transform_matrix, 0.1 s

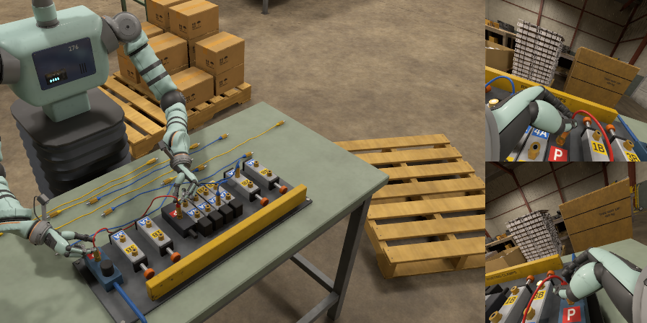R 590 -222 110, 27 86 -43, 95 -30 0, 10, tips 13 23 105, 12 56 105, 5 37 63. L 604 43 115, 38 -82 -43, -90 -43 0, 0, tips 13 -31 105, 14 -45 106, 5 -37 62. Base. Camera 1430 -464 1036, -58 52 -63, 66 75 2
right matrix: 0.126 0.955 0.270 0.590 0.406 -0.298 0.864 -0.222 0.905 0.001 -0.425 0.110; gripper: 0.010; thumb: 0.013 0.023 0.105; index: 0.012 0.056 0.105; middle: 0.005 0.037 0.063
left matrix: 0.186 -0.904 0.384 0.604 -0.384 -0.427 -0.818 0.043 0.904 0.005 -0.427 0.115; gripper: 0.000; thumb: 0.013 -0.031 0.105; index: 0.014 -0.045 0.106; middle: 0.005 -0.037 0.062
base: 0.000 0.000 0.000

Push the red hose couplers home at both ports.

left matrix: 0.186 -0.904 0.384 0.604 -0.384 -0.427 -0.819 0.043 0.904 0.005 -0.427 0.113; thumb: 0.013 -0.036 0.105; index: 0.015 -0.040 0.105
